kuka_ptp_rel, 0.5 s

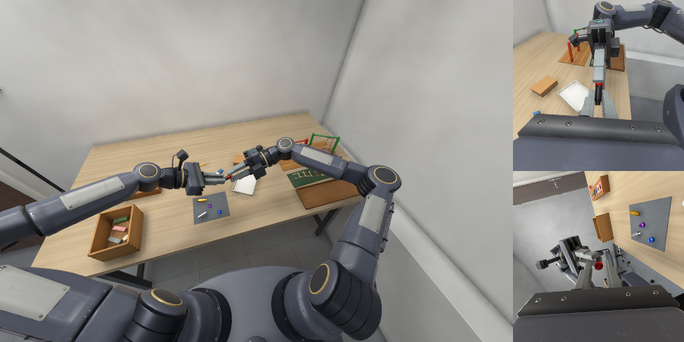R joints 38 71 74 92 -11 56 -160, 455 24 191, -25 94 -24, -12 -28 -95, 24. L joints 57 42 73 116 -1 30 106, 445 64 192, 23 -85 -47, -97 -26 0, 13. Torso joints 425. Camera 50 -11 675, 65 -9 -76, -14 -99 0

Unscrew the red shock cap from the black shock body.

R: PTP_REL {A1 -0.92, A2 -2.63, A3 -3.57, A4 0.04, A5 5.36, A6 -0.61, A7 12.41}
R: GRIP(23.9)
L: GRIP(0.4)
